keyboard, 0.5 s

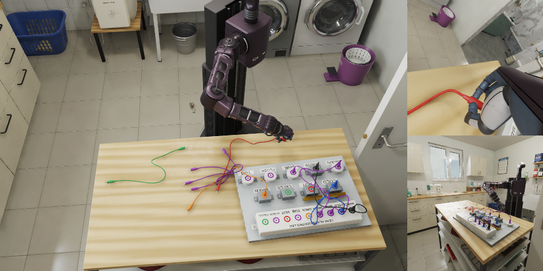R 332 1384 1030, 9 99 -11, 84 -2 54, 1, tips 14 29 90, 15 48 92, 5 38 52, -8 37 47, -18 35 43. Base. Camera 1427, -2 79 61, 100 3 0

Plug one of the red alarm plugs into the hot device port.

> d5 f18 s6 k2 q5 x1 thumb 1 -1 0 index 0 1 0
